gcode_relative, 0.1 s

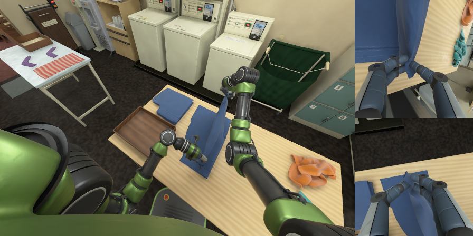R 748 -157 1039, 31 -22 -92, -42 -90 8, 0, tips 0 -14 143, 12 0 145, -12 1 145. L 335 -65 940, 0 -55 -83, -26 -80 54, 0, tips 0 -1 142, 12 -18 145, -12 -19 145. Base. Head 14 54. Camera 115 7 1604, 56 15 -82, 25 -97 -1

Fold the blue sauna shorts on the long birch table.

T1 G91 G1 X4.4 Y12.6 Z-11.4 A-0.8 B-0.7 C-0.3 S0.0
T2 G91 G1 X2.1 Y6.3 Z-6.0 A0.1 B0.5 C0.0 S0.0
